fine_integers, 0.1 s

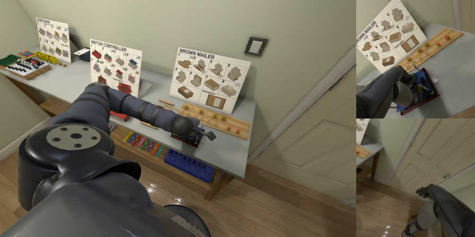R 357 -452 331, 0 0 -100, 100 0 0, 96, tips 15 -12 123, 21 106 124, 4 106 125, -13 107 122, -28 104 102. L 437 216 61, 1 0 -100, -97 -25 -1, 3, tips 15 -33 124, 16 -57 126, 6 -45 63, -10 -42 56, -22 -42 51. Base. Head 38 50. Camera 110 47 622, 50 40 -77, 62 -78 0
35716,-45184,33101,-22206,-22213,-6,9600,1493,-1196,12309,2112,10564,12424,394,10617,12530,-1255,10667,12163,-2816,10435,10223,43701,21632,6057,-24832,19187,-190,270,1519,-3325,12395,1581,-5718,12594,646,-4471,6280,-1006,-4231,5606,-2196,-4220,5111,0,0,0,6698,8801

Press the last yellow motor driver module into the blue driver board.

35743,-45166,33110,-22205,-22212,-4,9600,1493,-1192,12310,2112,10562,12425,393,10616,12531,-1256,10666,12164,-2816,10434,10224,43724,21623,6301,-24832,19192,-191,0,1630,-4447,12054,1817,-4522,12183,643,-4468,6263,-1055,-4183,5656,-2161,-4219,5109,2,3,3,6670,8802
